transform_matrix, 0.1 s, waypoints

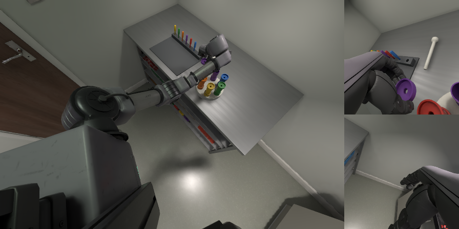R 486 -386 1225, 0 0 -100, 100 0 0, 96, tips 15 -12 123, 26 105 124, 5 106 125, -16 106 122, -40 102 103. L 599 539 1026, -5 3 -100, -33 -94 -1, 41, tips 15 -17 125, 23 -73 125, 5 -72 126, -12 -42 56, -28 -39 51. Base. Head 69 69. Camera 180 52 1613, 13 34 -93, 93 -36 0
right matrix: 0.000 1.000 0.000 0.486 1.000 0.000 -0.001 -0.386 -0.001 0.000 -1.000 1.225; gripper: 0.096; thumb: 0.015 -0.012 0.123; index: 0.026 0.105 0.124; middle: 0.005 0.106 0.125; ring: -0.016 0.106 0.122; little: -0.040 0.102 0.103
left matrix: 0.941 -0.334 -0.045 0.599 -0.333 -0.942 0.025 0.539 -0.051 -0.009 -0.999 1.026; gripper: 0.041; thumb: 0.015 -0.017 0.125; index: 0.023 -0.073 0.125; middle: 0.005 -0.072 0.126; ring: -0.012 -0.042 0.056; little: -0.028 -0.039 0.051
base: 0.000 0.000 0.000
head: 1.199 1.199

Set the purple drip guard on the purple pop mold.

right matrix: 0.000 1.000 0.000 0.486 1.000 0.000 0.000 -0.386 0.000 0.000 -1.000 1.224
left matrix: 0.901 -0.431 -0.054 0.635 -0.430 -0.902 0.026 0.501 -0.060 0.000 -0.998 1.035; gripper: 0.026; thumb: 0.016 -0.027 0.124; index: 0.023 -0.068 0.124; middle: 0.005 -0.068 0.125; little: -0.027 -0.039 0.052
base: 0.000 0.000 0.001
head: 1.189 1.198
